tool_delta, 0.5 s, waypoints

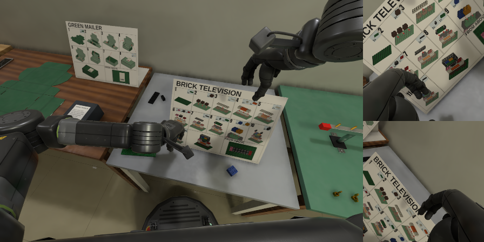R 194 272 307, 0 100 0, -7 0 100, 46, tips 15 16 125, 24 77 125, 6 77 126, -10 40 66, -22 39 60. L -23 503 261, 0 100 0, -45 0 -89, 45, tips 15 -17 124, 23 -76 126, 6 -76 125, -10 -40 66, -22 -39 59. Base. Camera 634, 0 81 58, 100 0 0

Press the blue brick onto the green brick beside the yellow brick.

R500500500500500500499t500500500i500500500m500501500r500500500l500500500 L689466549500500549501t500500500i500500500m500500500r500500499l500500499 B500500500
